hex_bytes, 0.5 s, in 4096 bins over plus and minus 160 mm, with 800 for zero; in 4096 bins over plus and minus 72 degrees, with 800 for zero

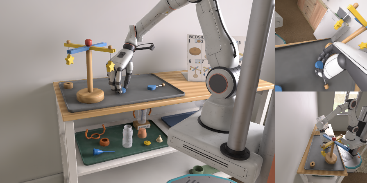R -62 404 1069, 0 100 0, -56 0 -83, 32, tips 22 39 176, 34 93 178, 9 93 178, -14 57 90, -30 56 81. Camera 431, 1 36 93, 100 -4 0

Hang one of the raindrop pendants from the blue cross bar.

8688126038107F77FFE068008008007F67F27FC80080080080380A7B97FC80D7CA
